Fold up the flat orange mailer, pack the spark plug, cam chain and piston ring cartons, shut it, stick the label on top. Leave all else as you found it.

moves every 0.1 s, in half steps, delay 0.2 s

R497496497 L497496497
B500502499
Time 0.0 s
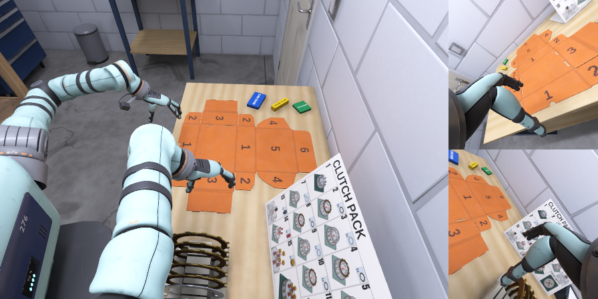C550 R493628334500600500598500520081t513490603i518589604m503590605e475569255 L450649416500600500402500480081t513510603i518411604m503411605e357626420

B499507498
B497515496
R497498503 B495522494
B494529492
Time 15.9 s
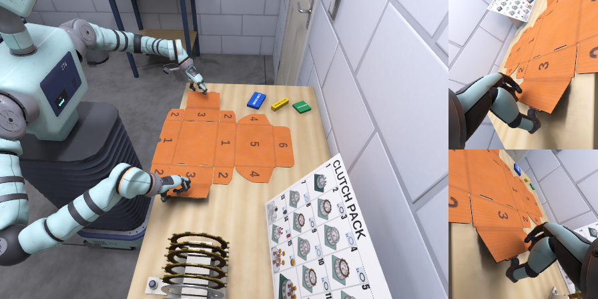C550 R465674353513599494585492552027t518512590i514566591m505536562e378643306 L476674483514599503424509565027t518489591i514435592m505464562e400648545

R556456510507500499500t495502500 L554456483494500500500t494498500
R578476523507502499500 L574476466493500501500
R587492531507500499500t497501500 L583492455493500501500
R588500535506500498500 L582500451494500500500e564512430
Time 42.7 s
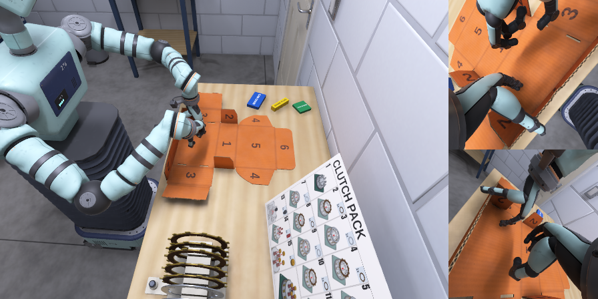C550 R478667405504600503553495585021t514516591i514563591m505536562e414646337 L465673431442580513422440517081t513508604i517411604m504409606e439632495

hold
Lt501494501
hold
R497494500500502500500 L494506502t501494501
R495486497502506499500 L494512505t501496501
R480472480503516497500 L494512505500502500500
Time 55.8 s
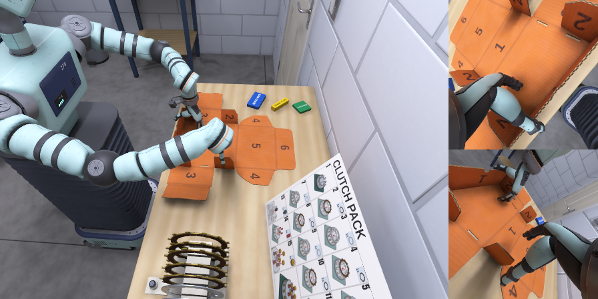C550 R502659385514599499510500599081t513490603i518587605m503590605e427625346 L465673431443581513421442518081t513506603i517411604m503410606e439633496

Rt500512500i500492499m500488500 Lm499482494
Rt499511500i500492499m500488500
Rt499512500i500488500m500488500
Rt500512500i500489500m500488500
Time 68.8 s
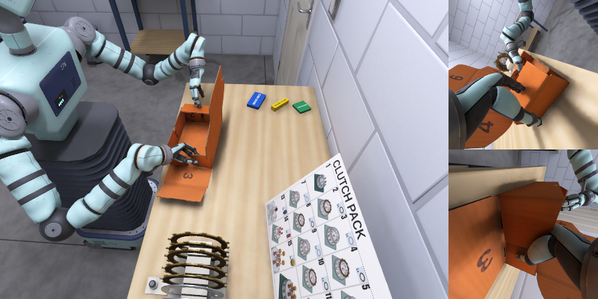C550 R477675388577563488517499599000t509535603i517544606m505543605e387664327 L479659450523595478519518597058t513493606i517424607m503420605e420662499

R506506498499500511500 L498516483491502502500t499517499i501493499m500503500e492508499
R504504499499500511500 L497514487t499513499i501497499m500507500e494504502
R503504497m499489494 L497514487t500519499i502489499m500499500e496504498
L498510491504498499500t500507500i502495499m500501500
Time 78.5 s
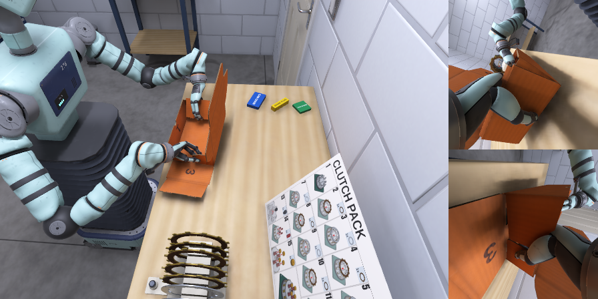C550 R478675390578561486518500598000t511534604i518544606m504543605e388664328 L480669443526594479523515596050t512489604i518426605m504427605e418664498

L497516500505498493500t502490499i499504500m500502500
L497530503511496485500t501497500i500501500m500501500
L496532501514494483500t500501500i500499500m500499500
R499512498 L494532500514492483500t499500500
L493528498511494485500t500501500i500498500m500499500
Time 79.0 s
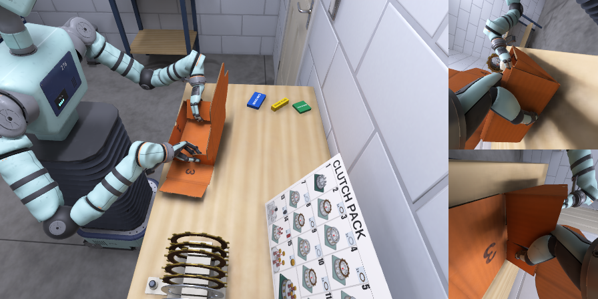C550 R478675390578561485518500598000t510533604i517543605m504543605e388664328 L480672444532593483522510597049t512489604i518427605m504427605e415667498

L495522497509496489500t500501500i500498500m500498500
L498514494506498492500t500502500i500498500m500498500
L499508493503498495500t500502500i500498500m500498500e487510488
L499504493502498496500m500499500
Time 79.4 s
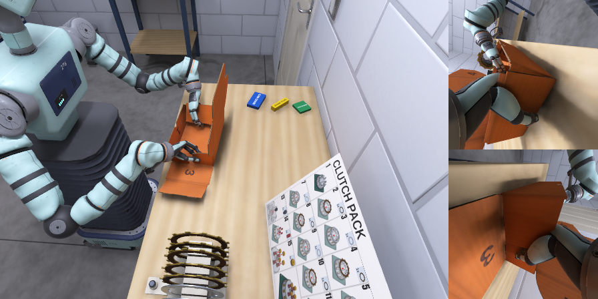C550 R478675390578561485519501598000t510533604i517543605m504543605e388665329 L479678445542591491519501598053t511490604i518424605m504425605e410671497

Lm500501500
Lm500502500
Li500501500
Rt507528485i498481490m500490494
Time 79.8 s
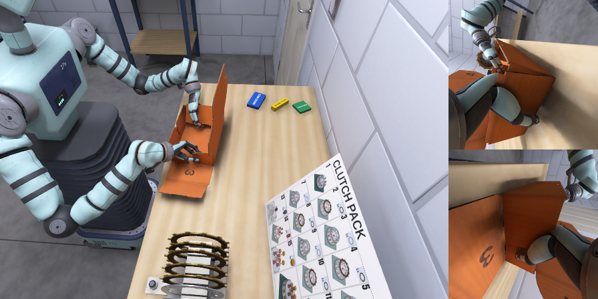C550 R478675391578561485519501598000t510533604i517543605m504543605e388665329 L479679445543590491519501598057t511493604i518421605m504425605e409672496

Rt506522491i499485493m500492496 Lt501499500i500502500
Rt505517493i499488495m500494497 Li500502501
R503514495t504514495i499490496m500495497
R508516493t504512496i499492497m501496498
R510518494t504511497i498493497
R513520491t504509498i499494498 Lt500499500
R513522491i500495498m500497499 L500504494i500502500
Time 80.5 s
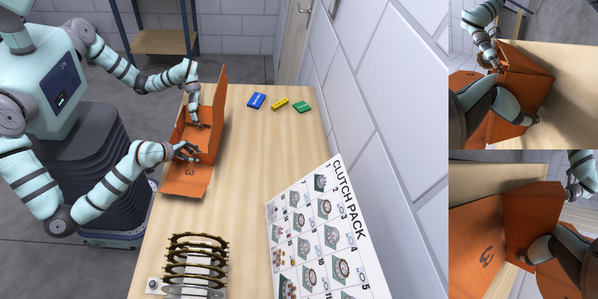C550 R478675391578561485519501598000t510532604i518543605m503543605e388664329 L479679445543590491519501598056t512493604i518422606m504426605e409672496

R512520492t503509497
R509518492t502509497
Lt500499501i501502500
Rt502508498i500497499m500498499
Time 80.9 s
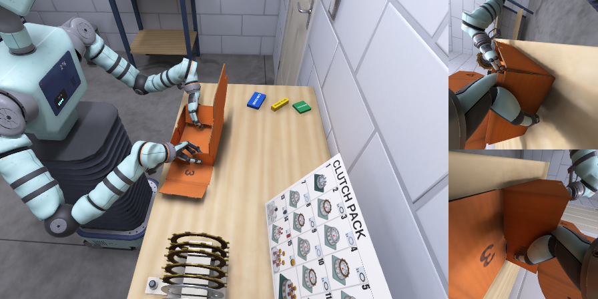C550 R480676390578561485519501598000t512531605i517542605m504542605e389664329 L479679445544590491519500598056t512492604i518423606m504426605e409672496

hold
Lt500498500
Li500501500
Rt502511497i499495498m500497499 Lt501497500i499504500m500502500
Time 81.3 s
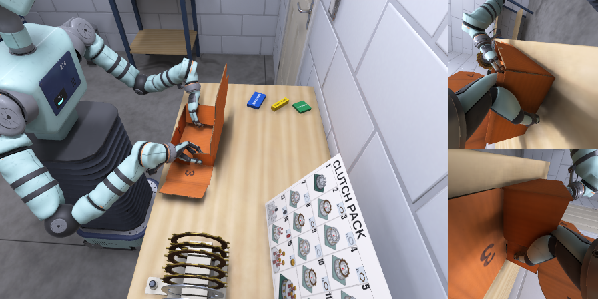C550 R480676390578561485519501598000t512531605i518542605m504543605e389664329 L479679445544590491519500598055t512492605i519423605m504426605e409672496

Rt503520492i499489495m500494497 L498502494503496497500t502487498i499511500m500506499
Rt505530485i498482490m501490495 L495500497t502475495i499519499m500510499
R503516495499500496500t505533482i498480489m501489494 L496498498t503471493i499522498m500511498
R500518494 L499494498t501480495m500511498
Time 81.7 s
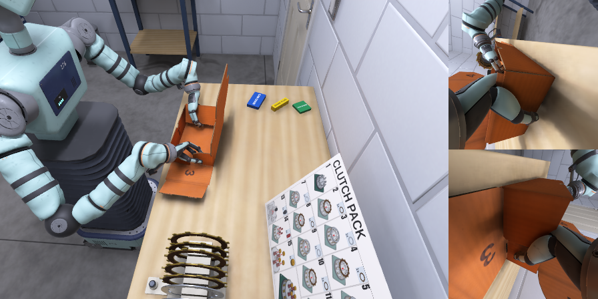C550 R480676390578561485519501598000t512531604i519541605m503542605e389664329 L479679445544589492518500598045t513486604i518428605m504428605e409672496

L499492496502498499500t502480495i499517497m499512498
L499492498t501487497i499510498m499511498
R502516496 L500492500t501491498i499506499m499507499
L500490503m499508498
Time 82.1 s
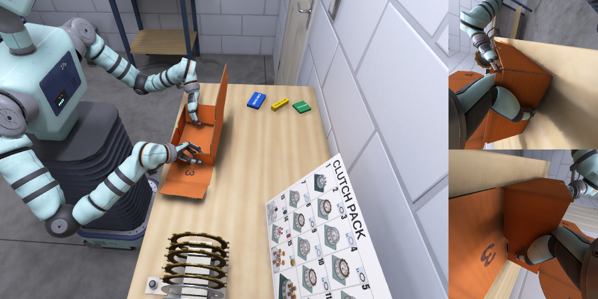C550 R480676390577562485519501598000t511532604i517541605m502542605e389664329 L479679445544590494517498598030t512479603i518437605m504434605e409672496

L501492507t502486496i499509498m499510497
L502494509t503480494i499514497m500512496
L502494511t503476492i499518496m500514495
L502492514
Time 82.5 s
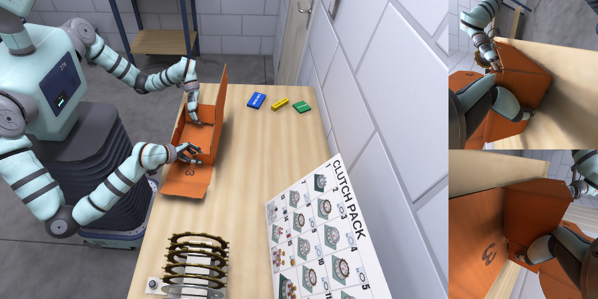C550 R480676389577562485519500598000t511532604i517541605m502542605e389664329 L479678445544590495517497598031t512479603i518436605m504434606e409671497

L502494514t503476491m499514495
L503494513
L509494511
L515492508
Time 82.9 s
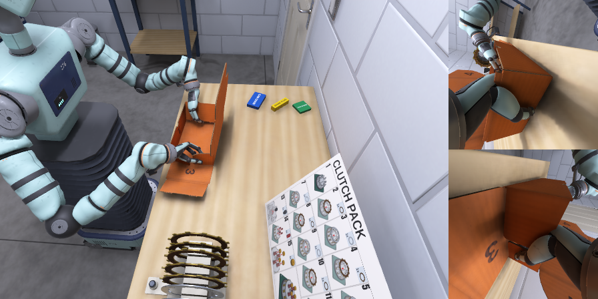C550 R480676390577562485519501598000t511532604i517541605m502542605e389664329 L479678447544590497516495599028t511477603i519438605m505435606e410671498

L512494508
hold
L504500507t505478492
L502504506492500497500
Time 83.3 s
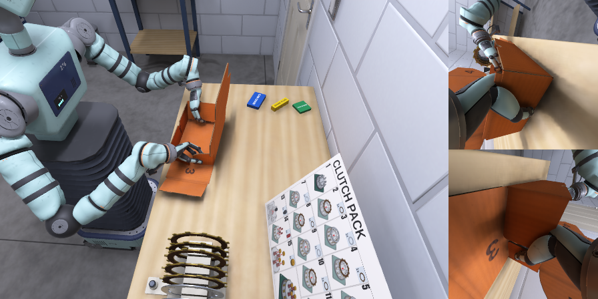C550 R480676390577562484519501598000t511532604i517541605m502542605e389664329 L481677447543590497517495598028t511477603i519438605m505435606e411670498

L501506507
L501506507
L502502506
hold
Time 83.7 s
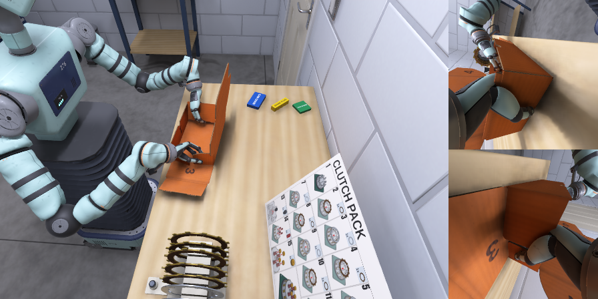C550 R480676390577562484520501598000t510532604i517541605m502542605e389664330 L481678448543590496517497598028t511477603i518438605m505435606e411670498

hold
Lt505485496i499512498m499510496
Lt504490498i499508499m499508497
L501496504487500498500t504494499i499506499m499507497
L501494504480498498500t503496499i499504499m499507497
L503494503t503497499i499504499m499507497
L501494502490500498500t503497500i499504500m498507498
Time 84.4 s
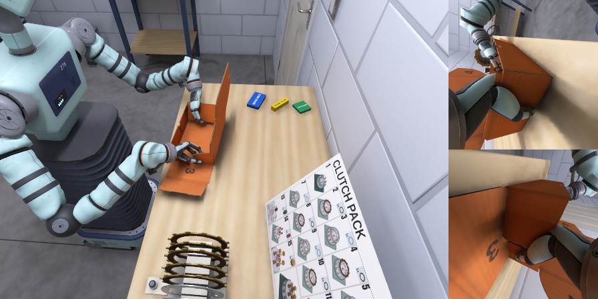C550 R480676390577562484520501598000t510532604i517541605m502543605e389664330 L481679447543590493517499598030t512478604i519437605m505434606e410671498

Lt503497500i499504500
Li499503500m499507498
Lt502497500m499507498
hold
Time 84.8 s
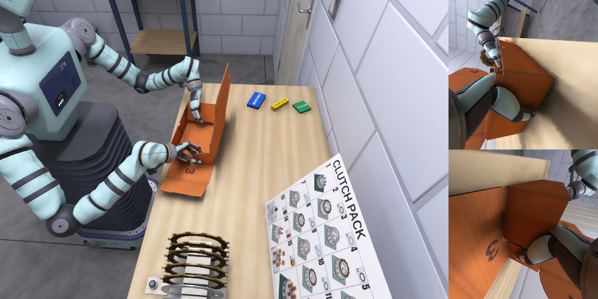C550 R480676390577562484520501598000t510532604i517541605m502542605e389664330 L481678447543590489517504598036t512481604i519434605m504432606e410671498

L501498504497500500500m499506498
L504496505498500513500e513492497
L505496503501498526500
L507496502503498531500
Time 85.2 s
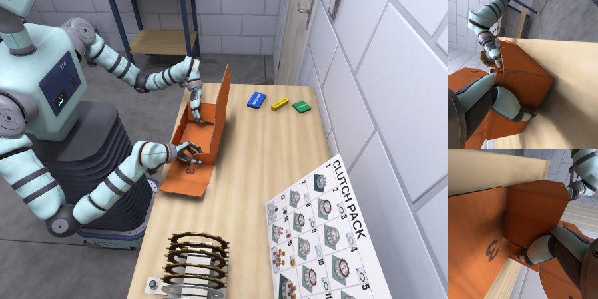C550 R480676390577562484520501598000t510532604i517541605m502542605e389664330 L481678447541591489517504598036t512482604i519434605m504432606e410671498

L507496502502498533500m499507498
L507496502502498533500t501497500i500502500
L507496502503500531500m500505499
L505498503501500520500t500498499m500503499
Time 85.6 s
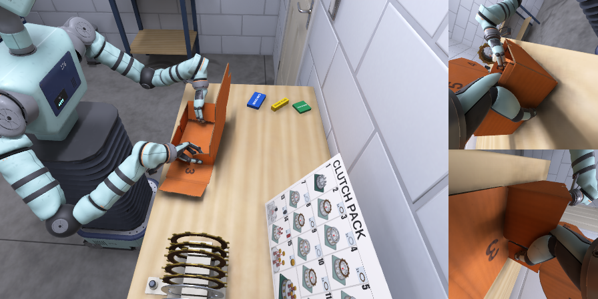C550 R480676390577562484520501598000t511532604i517541605m502542605e389664329 L481678447519598493515505599034t513481604i518435605m503435605e417665498

hold
L501498502t500495499i499506499m500506499
hold
L501500502500500500500t500493499i499507499
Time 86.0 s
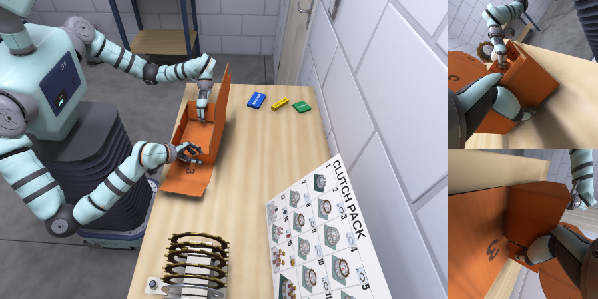C550 R480676390577562484519501598000t511532604i517541605m502542605e389664329 L481677447508599494515505599032t513481604i519435605m504436604e422660498

L498506501500506487500t500488498i500508499m500506499
L497512500499512474500t500487497i500508498
L496514498500508469500t500486497i500509498m500507498e465534490
L496514498500502469500i500510498m500508498e458538488
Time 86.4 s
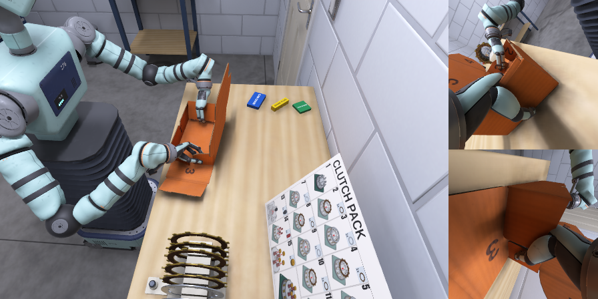C550 R480676390577562484519501598000t511532604i517541605m502542605e389664329 L481678447515599494518503598029t513480604i518438605m504438605e421661498

L500510500499500472500t499485496
L506508498501500473500t498486496i500509499
L509504495499498474500
L510502497499498474500
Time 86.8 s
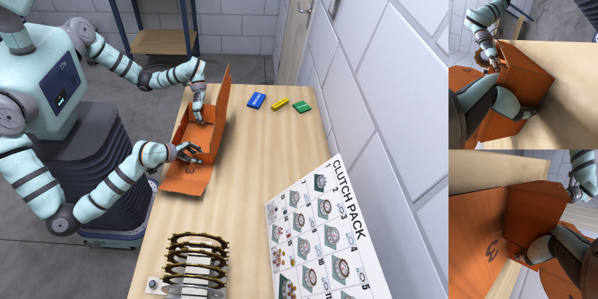C550 R480676390577562484520501598000t510532604i517541605m502542605e389664330 L481680447535593492521501598028t514480604i518440604m504438606e414668497

L512498495498498473500t496486497i499506500
L512498495497498471500e474520501
L510496497492500470500e472518513
L509496495492500470500t495488496i499507498e471518509
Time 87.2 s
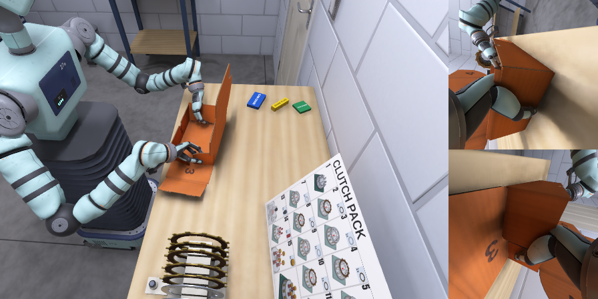C550 R480676390577562484520501598000t511532604i517541605m502542605e389664330 L484679446549587491520498598026t515479604i519440605m504439605e411670496

L509496495494498468500
L507496496492500470500t494487496m500502499
L506498495494500471500
L505498496495500475500t495488497e473516505
